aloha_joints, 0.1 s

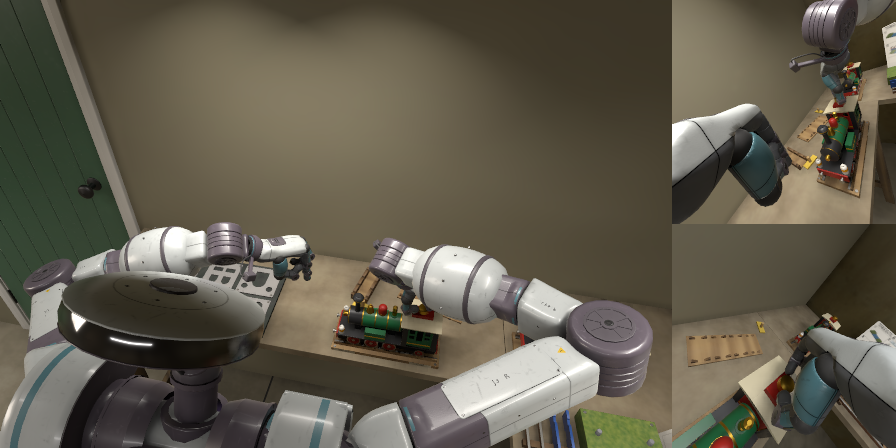R joints 144 62 -124 128 67 -99 128, 603 -355 163, -2 0 -100, 42 -91 0, 17, tips 24 32 133, 25 85 135, 9 54 92. L joints 92 46 -62 132 54 -59 41, 606 -33 223, 16 -31 -94, -68 66 -33, 0, tips 30 -55 100, 26 -59 153, 8 -54 93. Torso joints 443. Base. Camera -212 -284 1115, 75 15 -64, 21 -98 1
[1.598, 0.804, -1.083, 2.296, 0.934, -1.029, 0.711, 0.00, 0.030, -0.055, 0.100, 0.026, -0.059, 0.153, 0.008, -0.054, 0.093, 2.521, 1.073, -2.157, 2.230, 1.161, -1.728, 2.235, 0.14, 0.024, 0.032, 0.133, 0.025, 0.085, 0.135, 0.009, 0.054, 0.092, 0.443, 0.000, 0.000, 0.000]

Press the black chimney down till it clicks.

[1.596, 0.804, -1.085, 2.295, 0.932, -1.029, 0.710, 0.00, 0.030, -0.055, 0.099, 0.026, -0.059, 0.154, 0.008, -0.054, 0.093, 2.554, 1.235, -2.178, 2.309, 0.979, -1.472, 1.762, 0.14, 0.024, 0.031, 0.133, 0.025, 0.085, 0.135, 0.009, 0.055, 0.092, 0.444, 0.000, 0.000, 0.000]
